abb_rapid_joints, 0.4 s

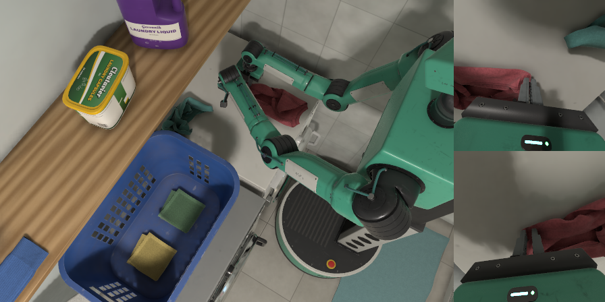R joints 29 -5 4 67 -2 -94 -89, 661 -212 18, 3 7 -100, -100 3 -3, 12. L joints 49 -15 -41 36 29 -75 -56, 679 -114 40, 4 -18 -98, 100 -1 4, 3. Torso joints 842. Base. Camera 293 577 1403, 19 -31 -93, -87 -49 -2
T_ROB_R: MoveAbsJ [29.1,-4.7,3.6,66.6,-1.9,-93.8,-89.5], vmax, fine, tool0;
T_ROB_R: g_MoveTo 11.8;
T_ROB_L: MoveAbsJ [48.5,-15.1,-40.9,36.0,28.7,-75.3,-56.3], vmax, fine, tool0;
T_ROB_L: g_MoveTo 3.4;
Set_torso [842.0];
Set_base [0.0,0.0,0.0];

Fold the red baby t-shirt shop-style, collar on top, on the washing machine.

T_ROB_R: MoveAbsJ [30.8,-3.8,4.0,63.8,-1.5,-92.5,-90.0], vmax, fine, tool0;
T_ROB_R: g_MoveTo 11.7;
T_ROB_L: MoveAbsJ [48.7,-15.2,-40.8,35.7,28.8,-75.3,-56.4], vmax, fine, tool0;
T_ROB_L: g_MoveTo 0.0;
Set_base [0.0,-0.2,0.0];
